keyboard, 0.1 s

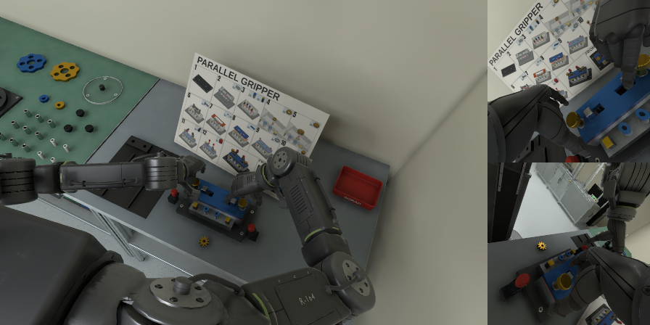R 41 778 377, 0 100 0, -100 0 3, 49, tips 13 -2 104, 13 83 105, 5 37 63, -9 34 55, -18 33 50. L -90 776 436, 0 100 0, -43 0 -90, 52, tips 13 6 104, 12 -79 105, 5 -36 62, -8 -34 55, -18 -33 50. Base. Camera 876, 5 84 54, 100 -6 0

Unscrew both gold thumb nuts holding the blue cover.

R> e6 x16 thumb 0 4 0 index 0 -6 0 L> e6 x15 thumb -1 -5 0 index 0 2 0
